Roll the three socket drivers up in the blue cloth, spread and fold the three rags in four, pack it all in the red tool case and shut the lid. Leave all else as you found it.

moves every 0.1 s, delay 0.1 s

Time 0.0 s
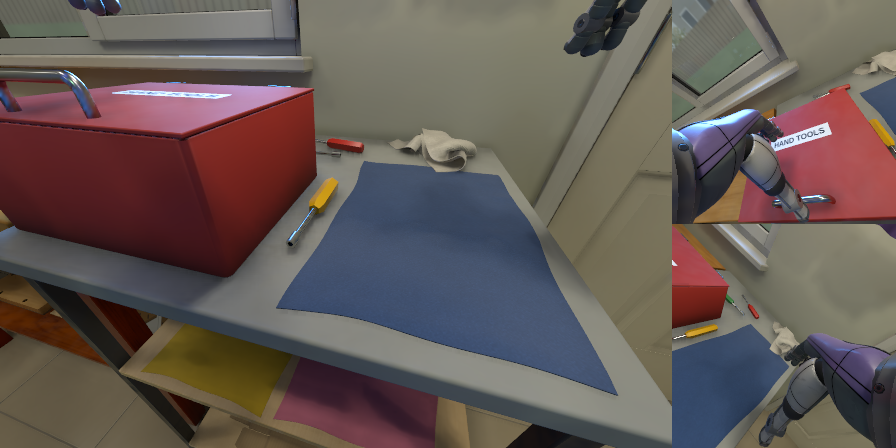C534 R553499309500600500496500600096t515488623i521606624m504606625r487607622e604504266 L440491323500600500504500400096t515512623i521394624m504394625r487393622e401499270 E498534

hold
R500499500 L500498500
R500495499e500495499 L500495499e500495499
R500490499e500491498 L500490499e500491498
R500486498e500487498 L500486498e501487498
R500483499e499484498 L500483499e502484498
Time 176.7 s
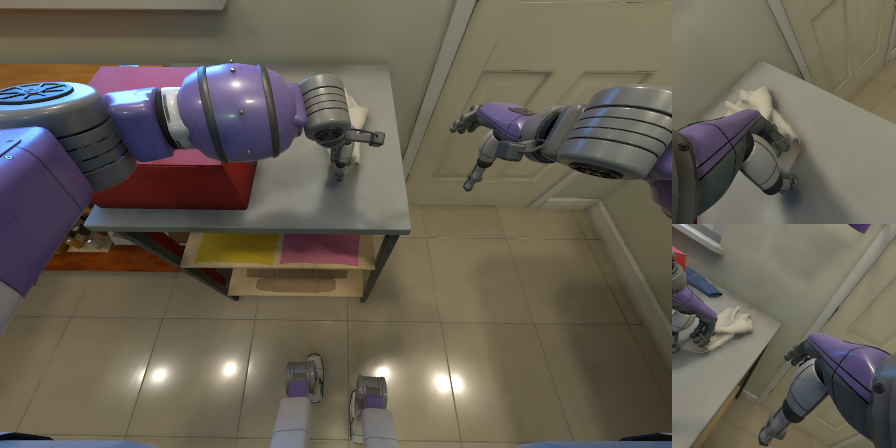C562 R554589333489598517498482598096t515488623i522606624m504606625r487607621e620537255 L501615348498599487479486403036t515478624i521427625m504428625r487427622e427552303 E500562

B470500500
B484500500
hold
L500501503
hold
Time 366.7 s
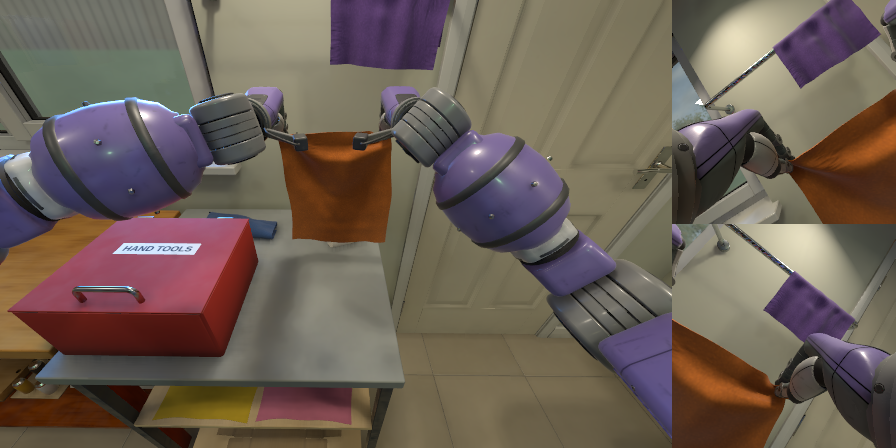C536 R522540386501570571500429570000t515541625i520551626m504549626r487546621e574562295 L469540386500570571500571430000t514459625i523451625m504451626r488453622e406536293 E500536

R500508498 L500507498e500500500
R500516496 L500515496e497504498
R500521494 L500520495
R500521493 L500521493
R500518491 L500518490
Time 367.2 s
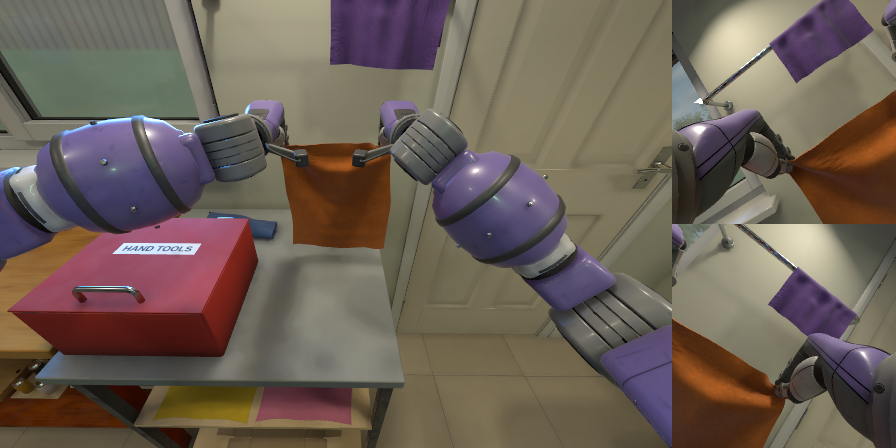C536 R522546384500570571500429570000t515541625i520551626m504549626r487546621e575566293 L469546384500570571500571430000t514459625i523451625m504451626r488453622e405538292 E500536

R501515488 L500516488
R500512485 L500513486
R500512483 L500512484
R500512483 L500511483e494503495
R500514483 L500513482
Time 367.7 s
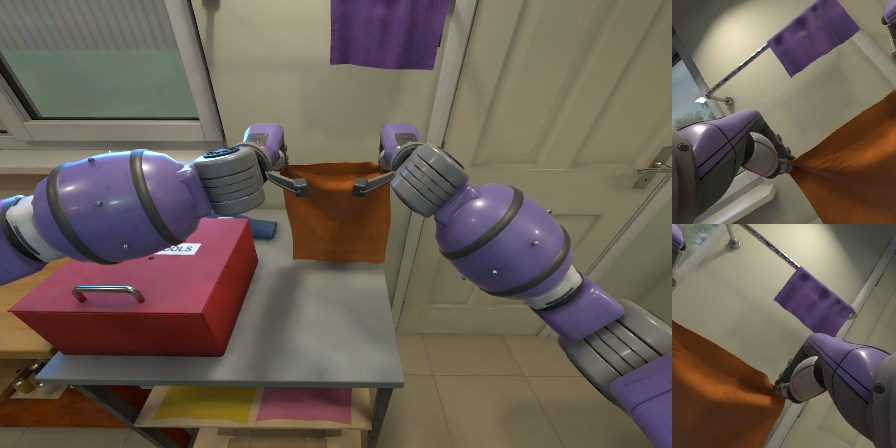C536 R522554377500570571500429570000t515541625i520551626m504549626r487546621e578572288 L469554377500570571500571430000t514459625i523451625m504451626r488453622e402543289 E500536

R500515483e509508490 L500514483
R500517483499500500500 L500517483
R500517484 L500518484
R500519485 L500519484
R500520485 L500520485
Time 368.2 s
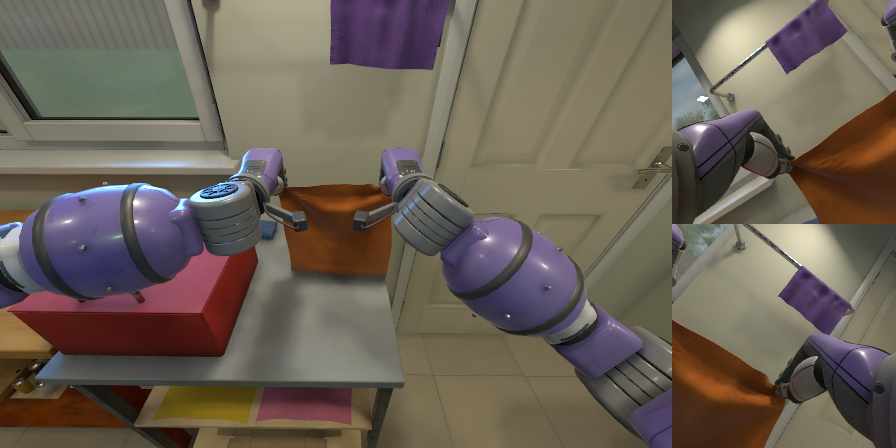C536 R522562368500571571500429571000t515541625i520551626m504549626r487546621e581577283 L469562368500570571500571430000t514459625i523451625m504451626r488453622e399547286 E500536

R500520485 L500520485e497508495
R500521484 L500521484e497508495
R500522484 L500522484e497510495
R500523484 L500523484e497512494
R500522484 L500522484e498511494
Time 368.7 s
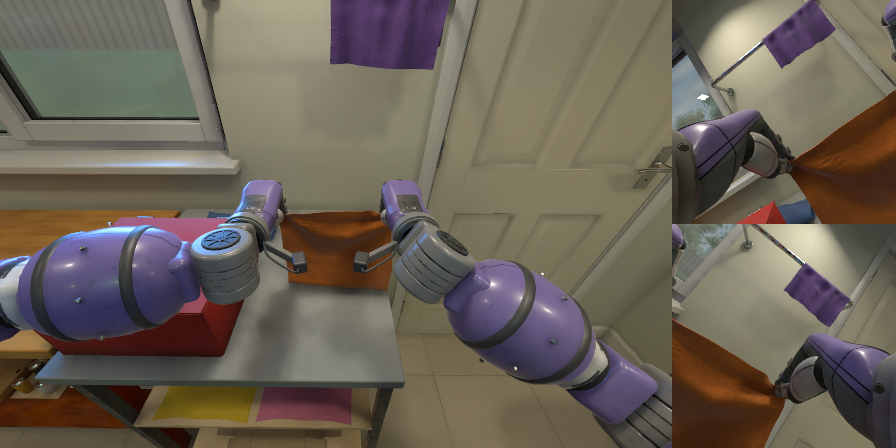C536 R522573360500571571500429571000t515541625i520551626m504549626r487546621e584583275 L469573360500570571500571430000t514459625i523451625m504451626r488453622e397552283 E500536

R500523483 L500523483
R500523484 L500523483
R500522483 L500522483
R500522483e506507484 L500522483
R500521482 L500522482
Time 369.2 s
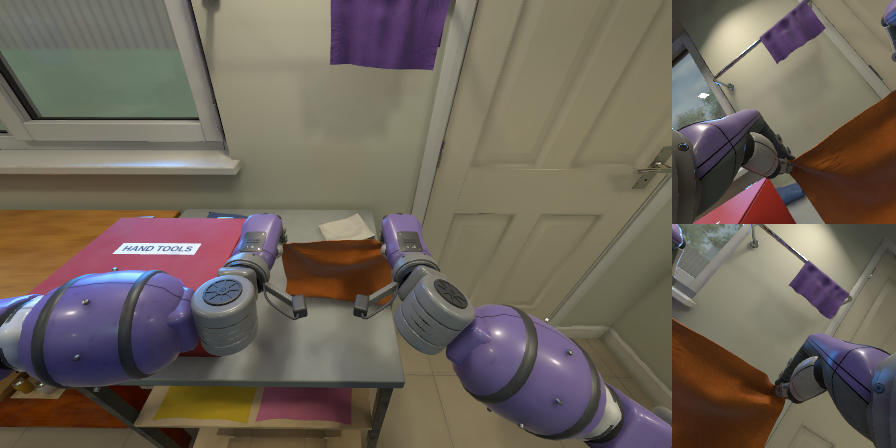C536 R522585351500571571500429571000t515541625i520551626m504549626r487546621e587589266 L469585351500570571500571430000t514459625i523451625m504451626r488453622e396559280 E500536

R500520482 L500520482
R500521480500500500500 L500521480e499510494
R499521479 L500520479e500510494
R500522477501500500500 L500522477501500500500e500513493
R500522476502500500500 L500523475502500500500e500515491
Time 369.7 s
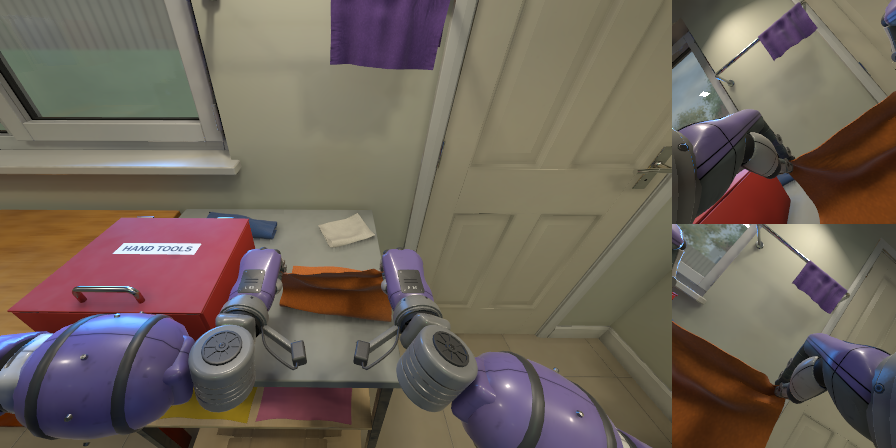C536 R522596340500570571500429570000t515541625i520551626m504549626r487546621e589593257 L469595341500570571500571430000t514459625i523451625m504451626r488453622e395565276 E500536

R500522475503500500500 L500522475502500500500
R500522474503500500500 L500521474502500500500
R500523473503500500500e504504477 L500523473503500500500
R500521474503500500500e504503479 L500522474503500500500
R500520475503500500500e503503480 L500520476503500500500
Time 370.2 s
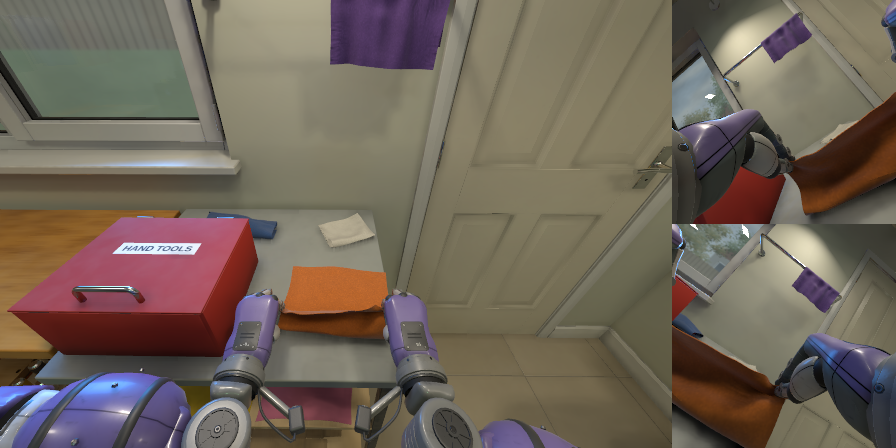C536 R522607327500566575500425566000t515541625i520551626m504549626r487546621e591597245 L469607327501567575500575433000t514459625i523451625m504451626r488453622e395573271 E500536

R500520476503500500500e502503481 L500519476503500500500
R500517479503500500500 L500517479503499500500
R500515481502500500500 L500515481503499500500
R500512485502500500500 L500512485502500500500
R500510488 L500509487
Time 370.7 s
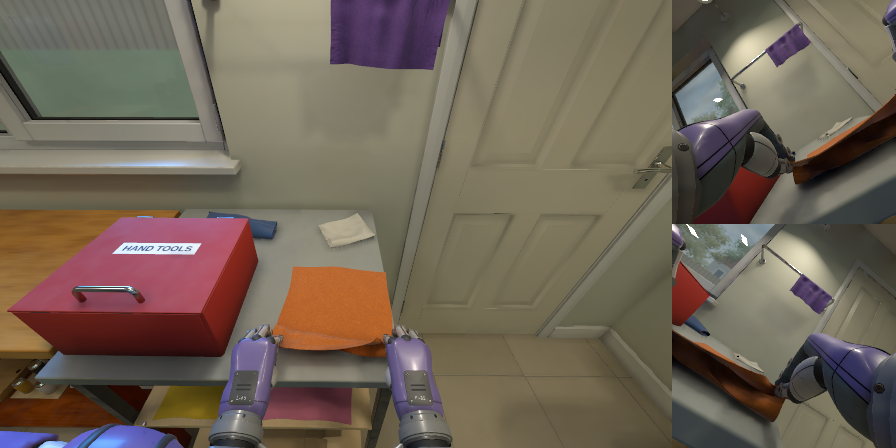C536 R522615316500563578500422563000t515541625i520551626m504549626r487546621e592598235 L469615316500562578500578438000t515459625i523451625m504451626r488453622e397580265 E500536

R500506493501500500500 L500506493501500500500e502502500
hold
L500500501
hold
hold
E500502
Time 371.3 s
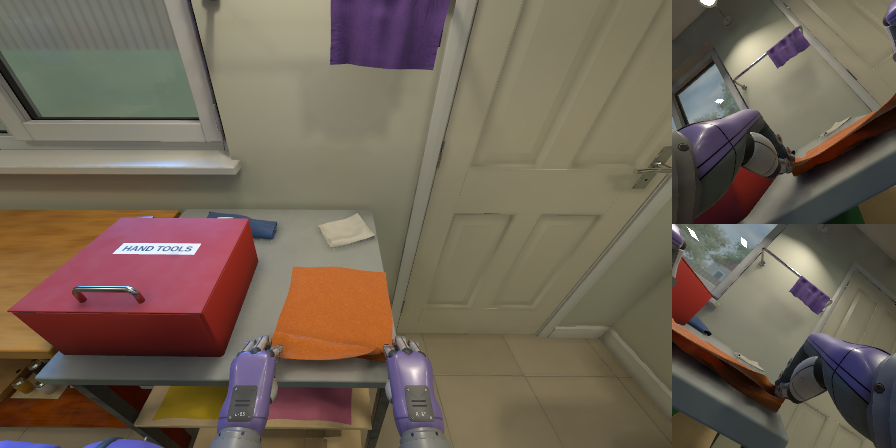C536 R522618313500562579500421562000t515541625i520551626m504549626r487546621e592598233 L469617313500562579500579438000t515459625i523451625m504451626r488453622e398582265 E500536

E500511
E500523
E500527
hold
hold
hold
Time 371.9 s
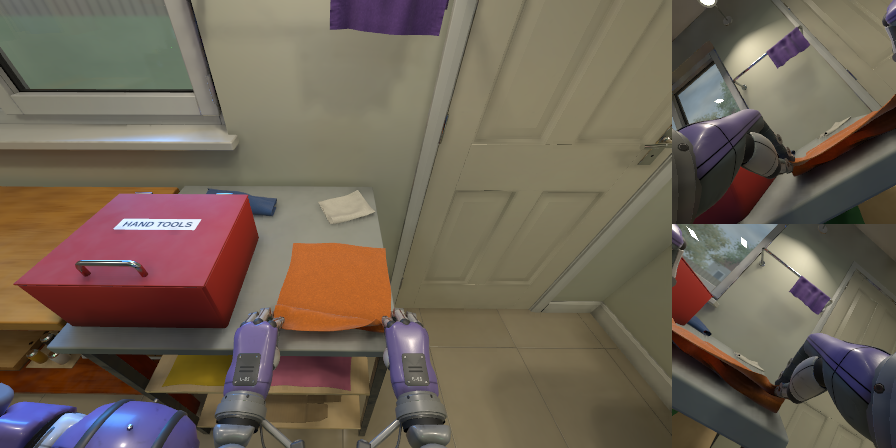C541 R522616314500562579500421562000t515541625i520551626m504549626r487546621e592597234 L469616314500562579500579438000t515459625i523451625m504451626r488453622e398580265 E500541

hold
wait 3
R500500494501500500500 L500501495501500500500
R499501488502500500500 L500502491502500500500
R499503483503500500500 L500503488503500500500
R500504481504500500500 L499503487504500500500
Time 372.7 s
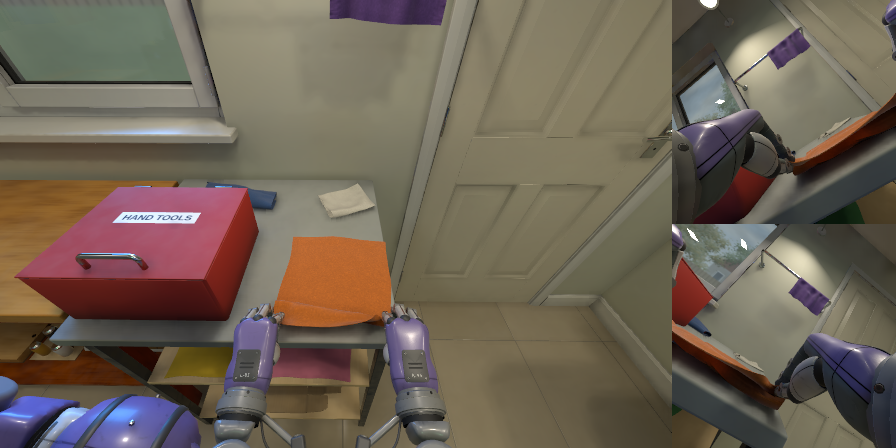C542 R522616312500561580500420561000t515541625i520551626m504549626r487546621e593596232 L469616312500561580500580439000t515459625i523451625m504451626r488453622e398581264 E500542

R500505483505500500500 L499505487505500500500
R500506484506500500500 L500506488505500500500
R499508486506501500500 L500508489506500500500e503511488
R499510488507501500500 L499509490507500500500e503512485
R499512490508500500500 L499512489508500500500e504513484
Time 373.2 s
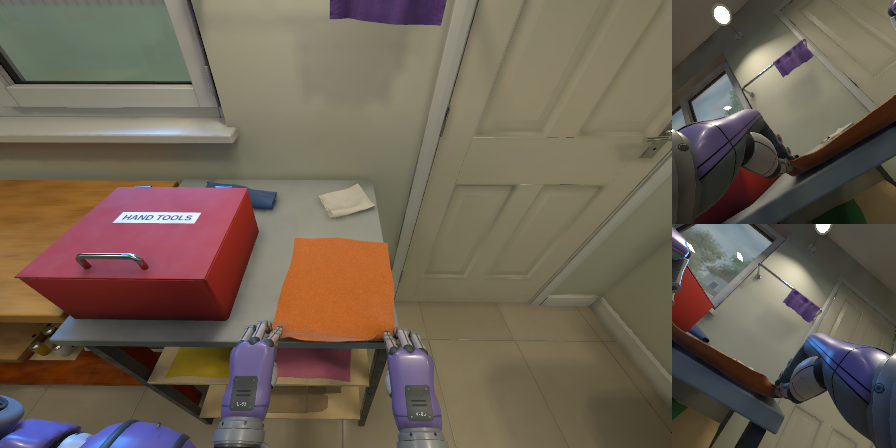C542 R522618303500553585500415553000t515541625i520551626m504549626r487546621e592597227 L469618306500553585500585447000t514459625i523451625m504451626r488453622e399585260 E500542

R500513491508500500500 L500512491508500500500e505514484
R500512493507500500500 L500512493507500500500e506513485
R500510495505500500500 L500510495506500500500e505509489
R499506497503500500500 L499506497
hold
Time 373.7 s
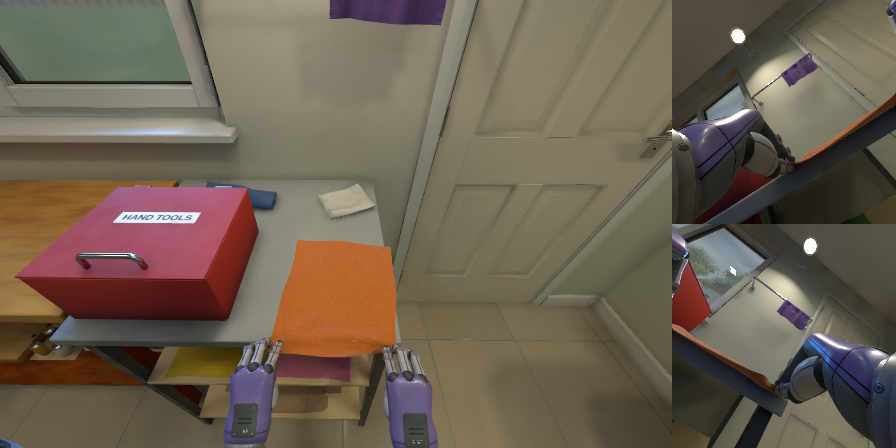C542 R521624299500542591500409542000t515541625i520551626m504549626r487546621e589599225 L468624302500542591500591458000t514459625i523452625m504451626r488453622e402591253 E500542

L500501500
hold
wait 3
R500499500502500500500t502518493i500488495m501495497r500502501 L500499500502500500500t502482492i497510495m500505497r500498500
R500498500504500500500t501506497i501499499m500504499r500509501 L500498500504500500500t501495496i498499499m500495499r500493500e500503495
R500498501t500490499i501512501m500515499r499520502 L500498501t501510499i500486500m500482501r499483500e500503492
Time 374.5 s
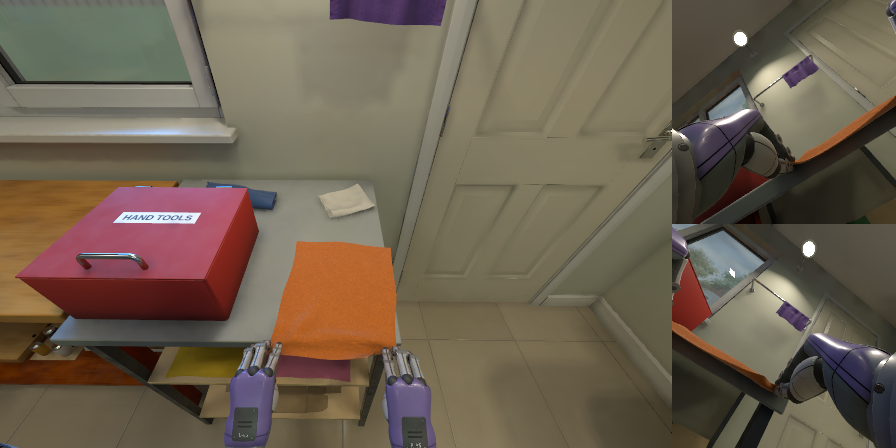C542 R521624299500540592500408540000t515541625i520550626m504549626r487547621e588600225 L468624302500540592500592460000t514459625i522451625m504451626r488453622e402592252 E500542

R500498501t500484500i501517501m500519500r499519500 L500498501t501517500i500481500m501481500r500481500e499502493
R501498502t500481501i500517500m500515500r501513500 L500498501t502519501i499482500m501485500
R501499502t500489501i500511499m500508500r501507499 L500499501t500511500i499490500r500492500
R500498502t500497500i500504499 L500498501t500503500m500498500r500496500
R500499502 L500498501
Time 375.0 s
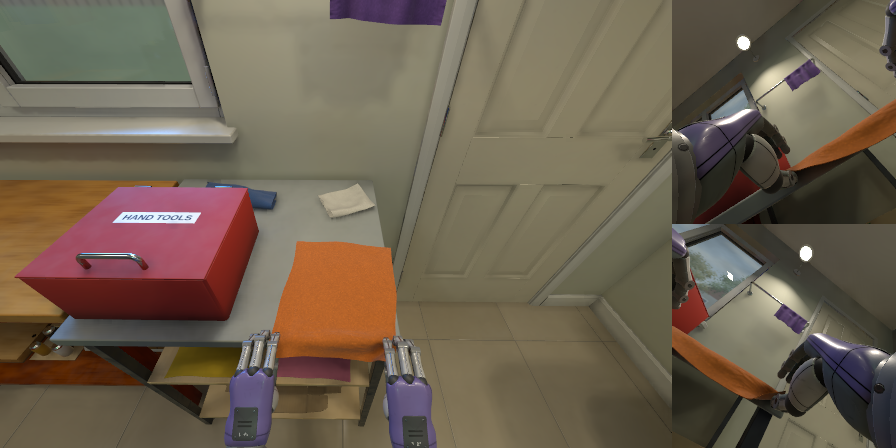C542 R521623300500538593500407538030t515524625i521569626m504569625r487568622e588600226 L468623302500538593500593462031t515476624i521431625m504431625r487432622e402593250 E500542

R500499503 L501498501
R500499504 L501499502
R500498504 L501499502
R501498504 L501499501
R501499503
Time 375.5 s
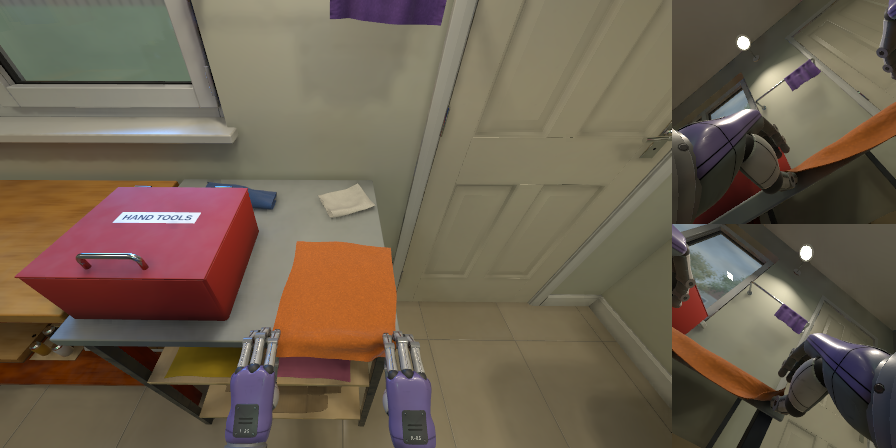C542 R521622301500538593500407538030t515524624i521570625m504570625r487570622e588600226 L469622303500538593500593462031t515476624i521430625m504431625r487430622e402592250 E500542

hold
hold
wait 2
Rt500503500i500499500m500499500r500495500 Lt500499500r500504500
R500501499t500508498i500496499m500498499r500494500 L500501499t500495500i500502500m500501500r500505500
R500502499t500505500i500495500m500495500 L500502499t500498500i500501500m500502500r500502500
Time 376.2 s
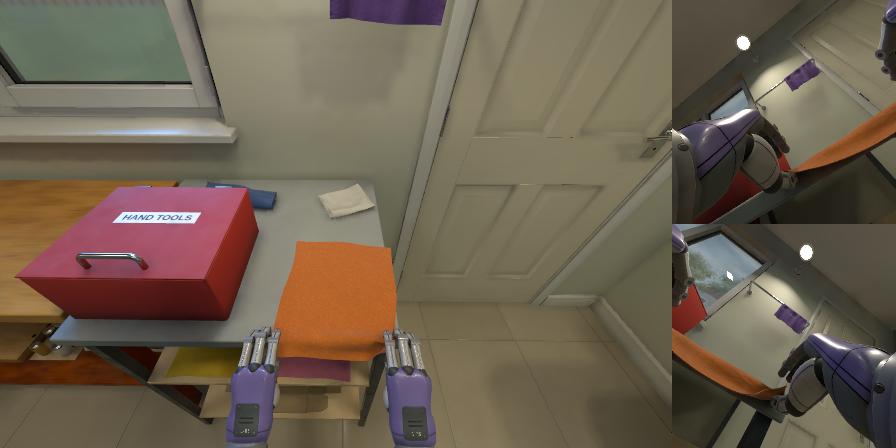C542 R522622302500538593500407538029t515526624i521569625m504569625r487568622e588599227 L469622303500538593500593462030t515476624i521430625m504431625r487432622e402593250 E500542

R500502498t500503500i500498500m500499500r500497500 L500502499t500496500i500504500m500505500r500505500
R500502499t501507499i500497500m500498500 L500501499t500496500i500504500m500505500
R500502499t500502500i500497500m500497500r500495500 L500501499i500504500m500505500r500506500
R500502499t500502500i500496500m500495500r500495500 L500502499t500496500i500504500m500505500r500506500
R500502498t499501501i500496500r500494500 L500502499t500497500i500504500m500505500r500506500
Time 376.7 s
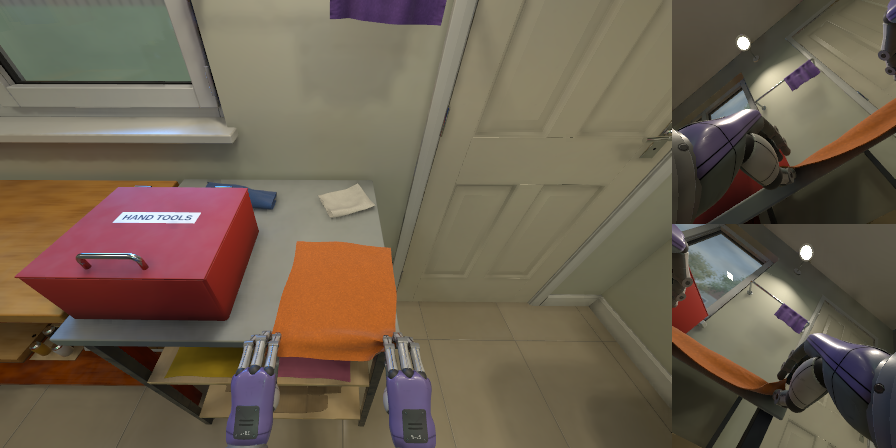C542 R522623301500538593500407538016t516533624i521564625m504565625r487562622e588600226 L469623302500538593500593462018t515470624i521435625m504437625r487439622e402593250 E500542

Ri500495500m500495500r500494500 L500502499t500497500i500504500m500505500r500506500
R500502499t500503500i500495500m500495500r500494500 L500502499t500496500i500504500m500505500r500506500
R500502499t500504500i500495500m500495500r500494500 L500502499t500496500i500504500m500505500r500506500
R500502499t500504500i500495500m500495500r500494500 L500502499t500496500i500504500m500505500r500506499
Rt500504500i500495500m500495500r500494500 Lt500496500i500505500m500505500r500506499
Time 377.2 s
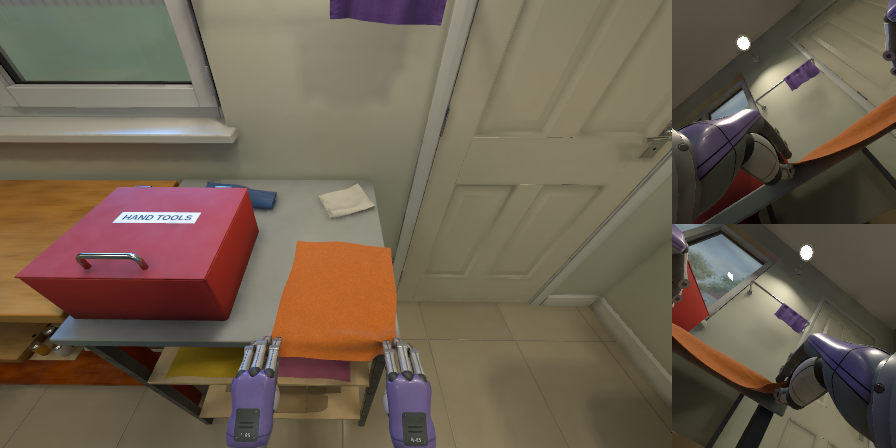C542 R522624301500538593500407538006t515536624i521557625m504557625r487552622e588600226 L469624302500538593500593462006t515464624i521442625m504445625r487448622e402593250 E500542

Rt500504500i500495500m500495500 Lt500496500i500505500m500505500
Rt500505500i500495500m500495500 Lt500496500i500505500m500505500
Rt500505500i500494499m500495500 Lt500496500i500505500m500505500
Rt500507499i500494498m500494499 Lt500495500i500506499
Ri500496499m500498499 Lt500493499i500507498
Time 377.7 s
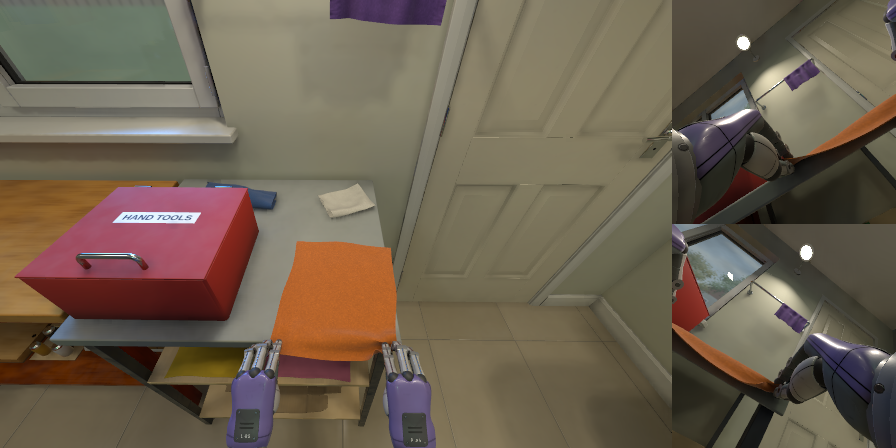C542 R522624301500538593500407538000t515538626i521552626m504551626r487547622e588600226 L469624302500538593500593462000t515462625i521447626m504451626r487453621e403593249 E500542

Rt501513496i499492498m500496498 Lt500493499i500504499
Rt502520493i498489496m501494497 Lt501487496i499508497m500505497
R500499500t502523490i498486494m501493496 L500499500t501480492i498512495m500507496
R500494502498500500500t502523491 L500494502498500500500t502477490i498515494m501508495
R500488504496500500500e508495504 L500488505496500500500m501507496
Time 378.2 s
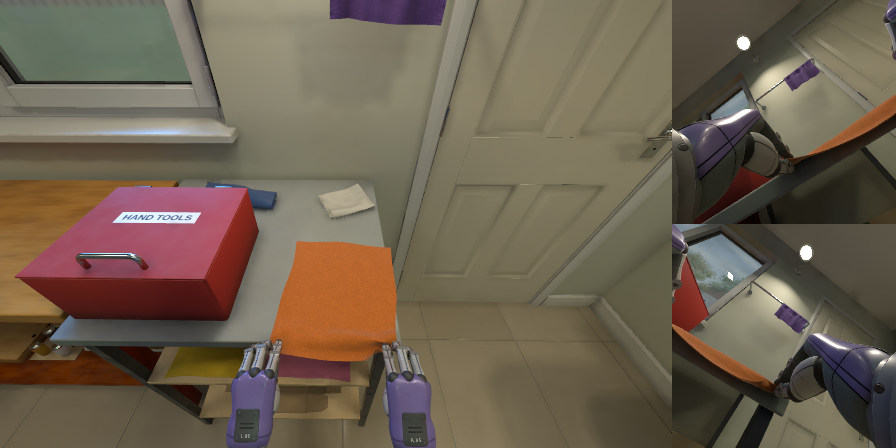C542 R522624301500538593500407538000t515540625i521550626m504551626r487547622e588600226 L469624302500538592500592462000t515461625i521447626m503452626r487453621e402593249 E500542

R501483506494500500500 L500483509494500500500
R502480508492500500500 L500480512492500500500
R502478510490500500500 L501478514490500500500
R502477513489500500500 L501476517489500500500
R502476516488501500500 L502476520488501500500
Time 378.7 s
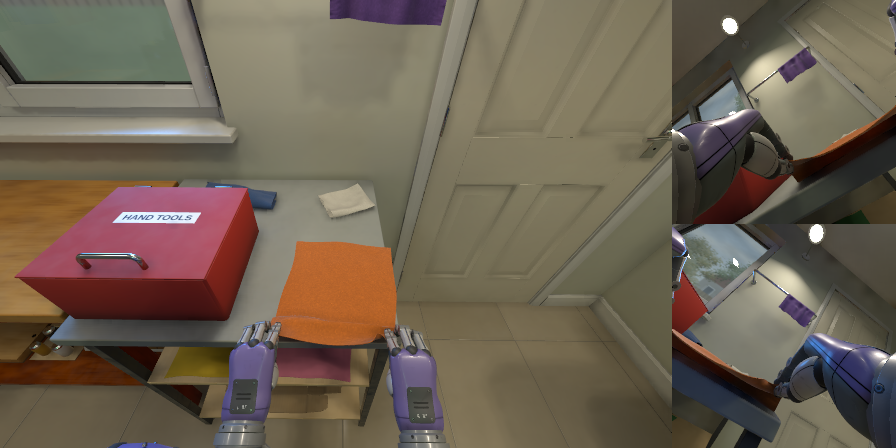C542 R522614305500551586501414551000t515540625i522550626m504551626r487547622e592597228 L469615307500551586500586449000t515460625i520447626m503453625r487453621e398588252 E500542

R502476518488501500500 L502476521488501501500e492483516
R501478517489501500500 L502478519489501501500
R501483514491500500500 L502483515491501500500
R500490508494500500500 L501490509494501500500
R500496503
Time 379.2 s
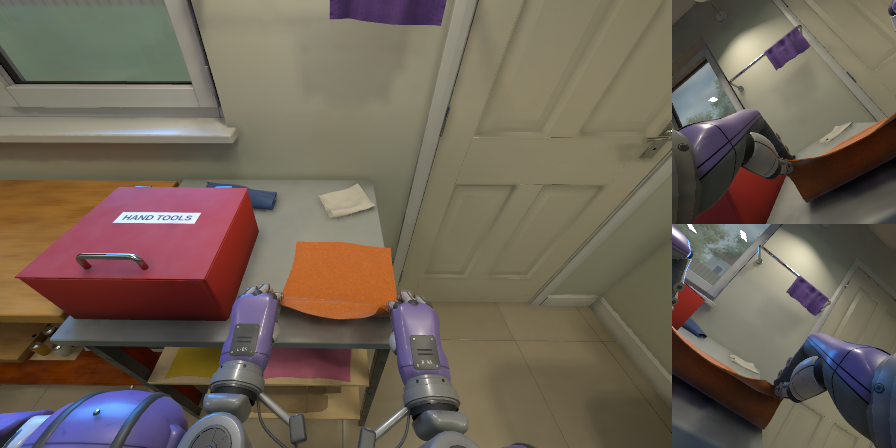C542 R523605312501566575501425566000t515540625i522550626m504551626r487547622e594595233 L470605316501566575499575434000t515460625i520447626m503453625r487453621e394581258 E500542

hold
hold
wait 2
R501495507496501500500 L500495507496500500500
R503490515492501500500 L500490515492501500500
R503487522488501500500e496499527 L501487522488501500500
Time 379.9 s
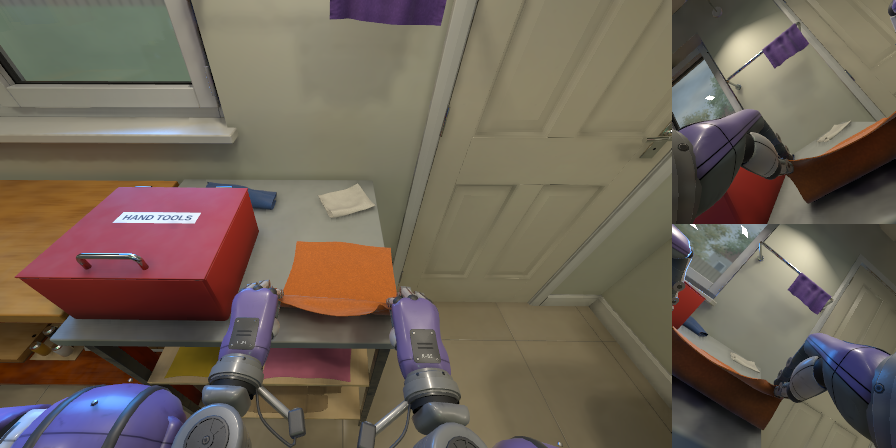C542 R523604313502568573502427568000t515540625i522550626m504551626r487547622e593596235 L470604317501568573498573432000t515460625i520447626m503453625r487453621e394580260 E500542

R503487524486502501500e494498532 L501487525486501500500
R503487525485502501500e492497535 L502487526485502500500
R503488525484501501500 L501488527484502501500
R503491525483501500500 L501492526483501501500
R503494524483501500500 L501494525483501501500e505480522
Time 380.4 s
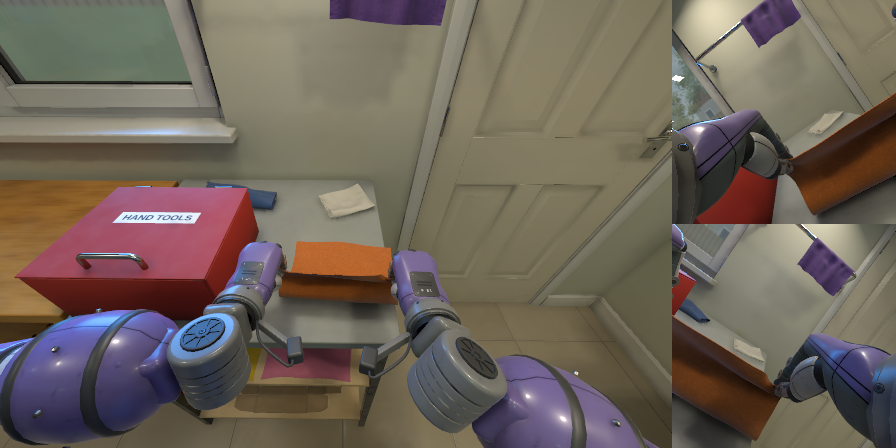C542 R525598325502584554504446584000t515541625i522550626m504551626r487547622e590594251 L471598330502584554496554416000t515460625i520447626m503453626r487453621e394571269 E500542

R503498524483501501500 L501497524483501501500
R503501522484501501500 L501500523484501501500
R503504522484500501500 L501504522484500501500
R503506521484500501500 L501507522483500501500
R503508521483501501500 L502510521483501501500
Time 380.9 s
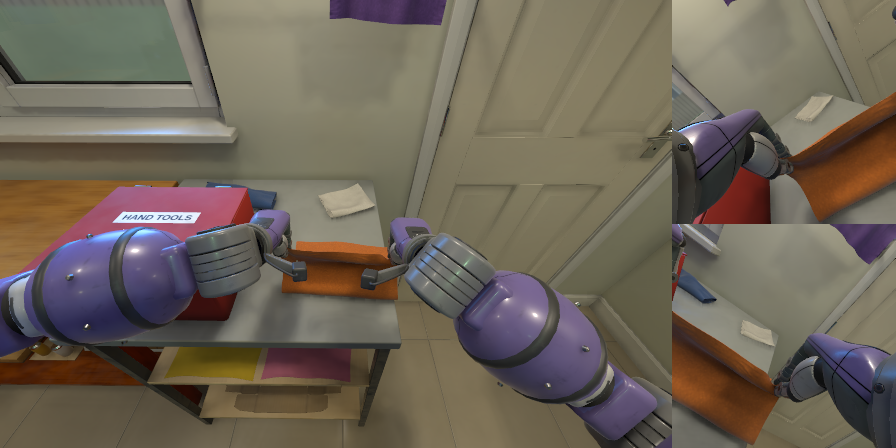C542 R526597336502596527506473596000t516541625i522551626m504551626r487547622e583591266 L472597341501596527494527404000t515460625i520447626m503453626r487453621e398563279 E500542

R503510521483501501500 L501511521483501501500
R502511521484501501500 L500512521484500501500
R503512520484501501500 L501512521484500501500e518492517
R503514520484501501500 L501514521484500501500
R503515520484500501500 L501515521483501502500
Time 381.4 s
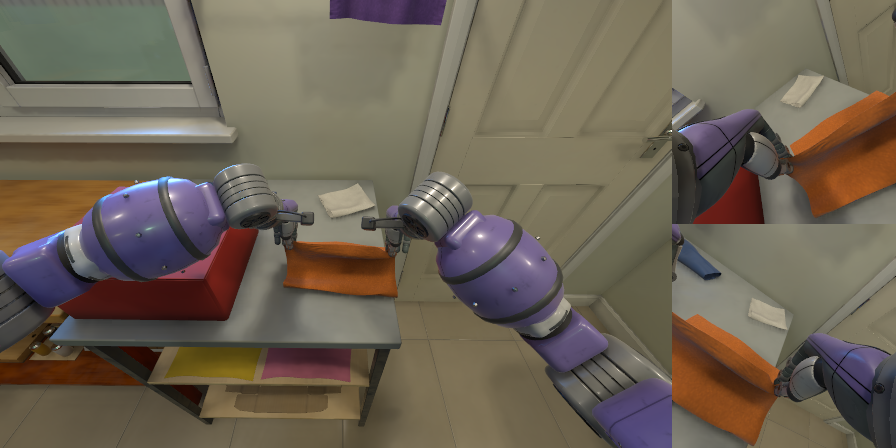C542 R527602346500600497507503600000t516541625i522551626m504551626r487547622e576586277 L473603351500600498493498400000t515460625i520448626m503453626r487453621e406560288 E500542

R503518521483500501500 L500519521483501502500
R503519522483501501500 L501519522483501502500
R503520520484501501500 L501520520484500502500
R503519518486501501500 L501519518485500502500
R503517515489501501500 L500516514488500501500
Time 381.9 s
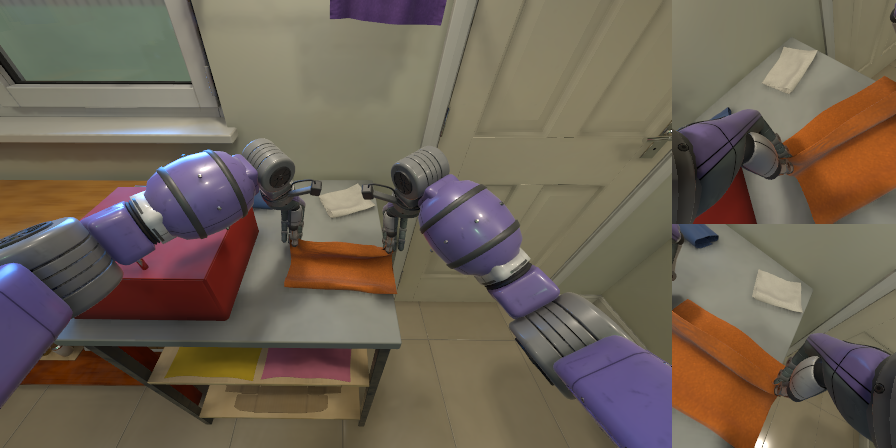C542 R528611355497594467507533594000t516542625i522551626m504551626r487547622e567580287 L473611360497594467492467406000t515460625i520448626m503453626r487453621e422558297 E500542

R502513511491501500500 L500512511492500501500
R501508506 L499507506496500501500
hold
hold
R501500499500500500500
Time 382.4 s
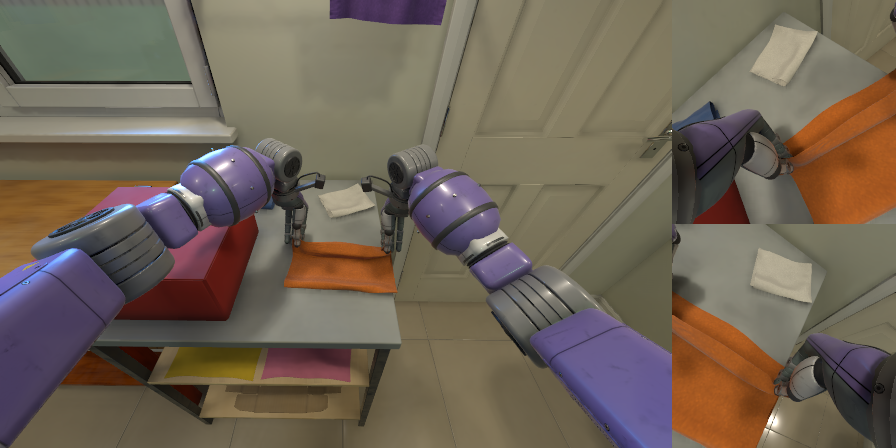C542 R528616359496589455508545589000t516542625i522551626m504551626r487547622e560575292 L474616364496589454492454411000t515460625i520448626m503453626r487453621e434557301 E500542

L499501500500500500500
hold
R501501501
R502502504499500500500 L500502504499500500500
R502503507498500500500 L501504508498500500500
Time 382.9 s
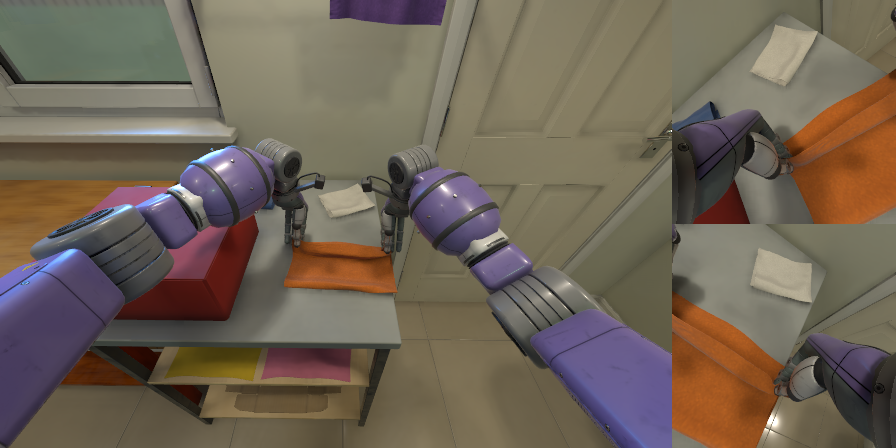C542 R529616359496589455508545589000t516542625i522551626m504551626r487547622e560575292 L474616364496589455492455411000t515460625i520448626m503453626r487453621e434557301 E500542

R503505510497500500500 L501505511497500501500
R503506511496500500500 L501505511496500501500
R503505510497500500500 L501504510497500500500
R502504508497500500500 L500504508498500500500
hold
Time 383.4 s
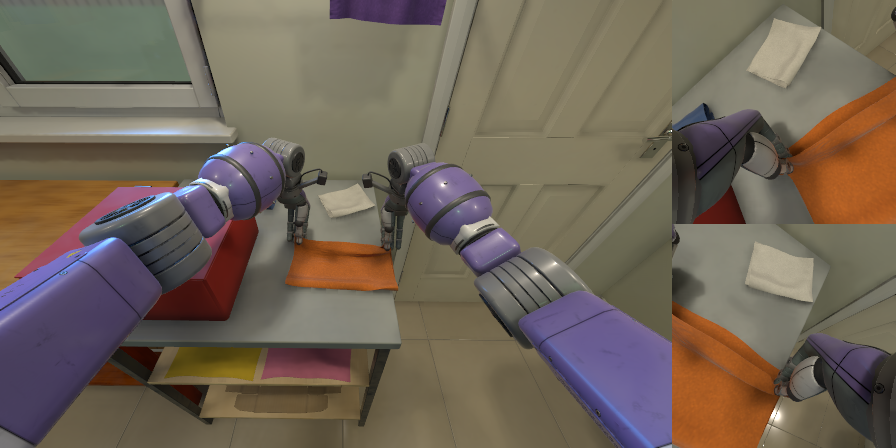C542 R529618363495586450508550586000t516542625i522551626m504551626r487547622e556570296 L474619369496586450492450414000t515460625i520448626m503453626r487453621e447554303 E500542

L499501501499500501500
hold
hold
R502501500
Rt501519492 Lt502479492i499514495
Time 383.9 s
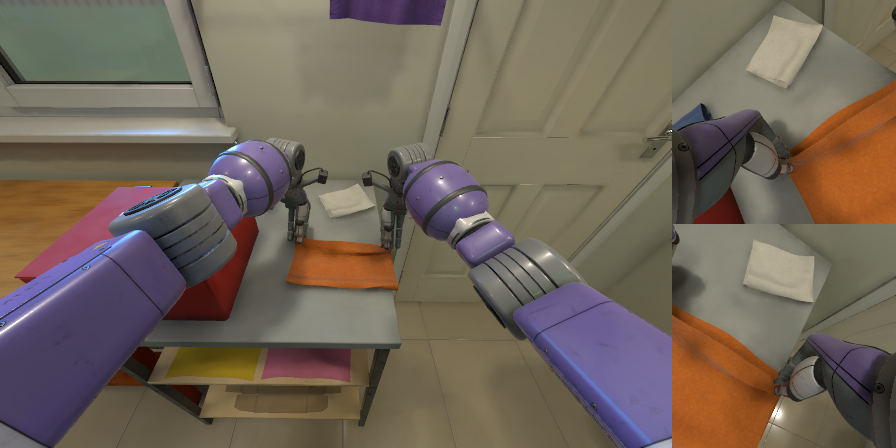C542 R530619365495586449508551585000t516542625i522551626m504551626r487547622e554568298 L474619370496585448493448415000t515460625i520448626m503453626r487453621e454552304 E500542

Rt500513494i498491496m500497497r500503500 Lt502485494i500509496m501502498r500497501
Rt499505498i499497499m500499499r500504500 L500500501501500500500t501492497i501505498m501499499r500496500
Rt499494500i499506500m500507500r500511500 Lt500503499i501495499m501490500r500489501
R501500500501500499500t499498500i500502499m500503500r500505500 L499500500501500500500t499500500i500500499m500496500r500496500
R501500501502500500500t499492500i500510500m500508500r500508500 L499500500501500500500t499506500i499495499m500491500r500492500
R500500501502500500500t499497500i500503500m500502500r500501500 L500500500502500500500t500503500i500497500m500497500r500497500
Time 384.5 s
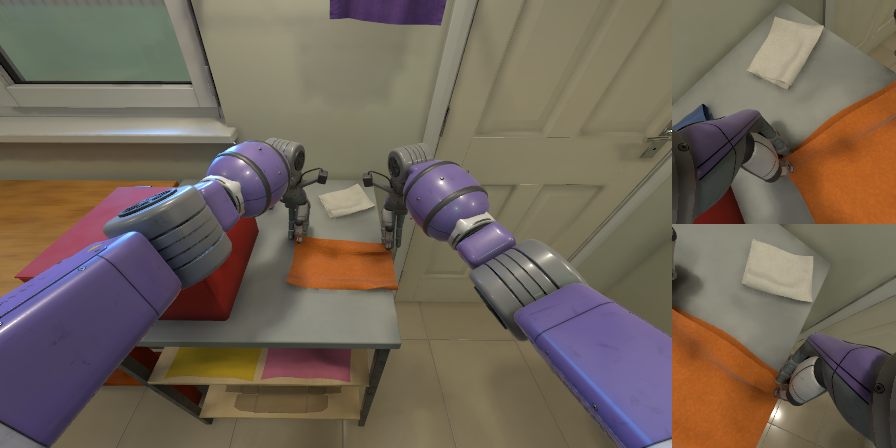C542 R530619365496586450508551586001t515539624i521554625m504555625r487556622e554568297 L474619370496586449493449414000t515461624i521446625m504446626r487445622e452553304 E500542

Rt500493500i500507500m500506500r500506500 Lt500508500i500492500m500492500r500492500
R499500500502499500500t500490500i500508500m500510500r500508500 L500500501502500500500t500511500i500489500m500489500r500491500
R499499501503499500500t500488500i500511500m500512500r500511500 L500499502503500499500t500512500i500488500m500488500r501491500
R500499502504500500500i500508500r500509500 L500499502504500499500r500491500
R500498503506500499500t500496500r500506500 L500498503505500499500
